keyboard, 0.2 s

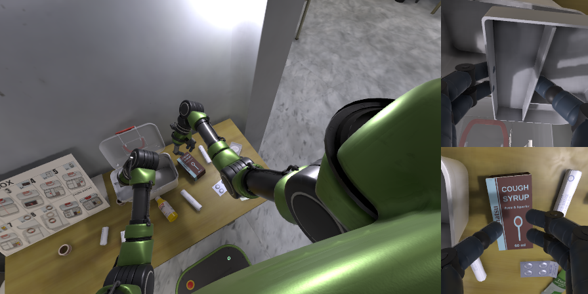R -165 811 503, 0 100 0, 72 0 69, 24, tips 0 -21 146, 12 20 146, -12 20 147. L -349 786 348, -18 94 30, -86 0 -51, 40, tips 0 28 145, 12 -29 146, -12 -29 146. Base. Camera 946, 0 84 54, 100 0 0

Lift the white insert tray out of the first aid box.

L> a32 r6 s37 q4 l1 x15
